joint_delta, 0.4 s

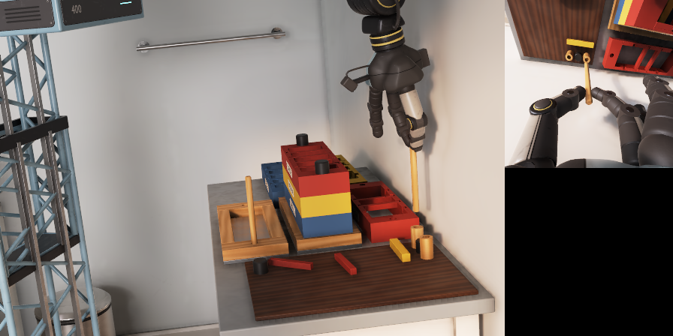R joints 40 79 57 91 -77 45 -77, 818 -6 226, 15 16 -98, -51 86 6, 7, tips 0 -17 176, 30 101 173, 0 13 178, -30 100 173. Torso joints 819. Base. Camera 1041 -1423 537, -35 91 -24, 94 33 -9

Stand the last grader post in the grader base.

R589442478655452449558493t500505498i500500500m500492497r500500500 B500500500
